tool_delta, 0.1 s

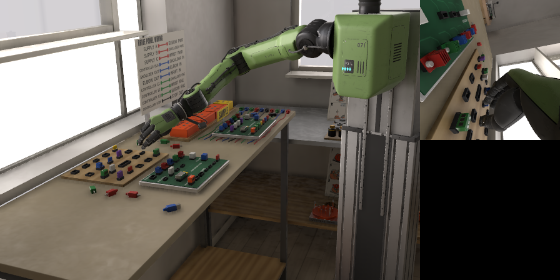R -233 485 1532, -69 70 16, -42 -22 -88, 20, tips 15 29 125, 24 64 126, 6 65 126, -10 40 66. Base. Camera 545, -1 30 95, 100 4 0

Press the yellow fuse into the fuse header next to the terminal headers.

R484491512514498523501t499501500m500500500r500500500 B500500500
